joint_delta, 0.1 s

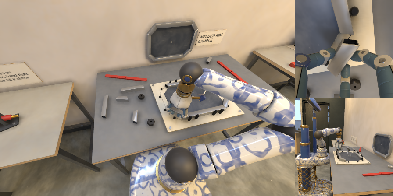R joints -81 -65 -53 135 -48 95 -89, 288 -87 69, 2 -2 -100, -71 70 -3, 26, tips 0 -25 147, 15 12 145, -14 12 145. Torso joints 392. Base. Camera 15 133 562, 62 -15 -77, -24 -97 0

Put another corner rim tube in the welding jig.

R497502495502496497502485t500509497i497495498m503495498
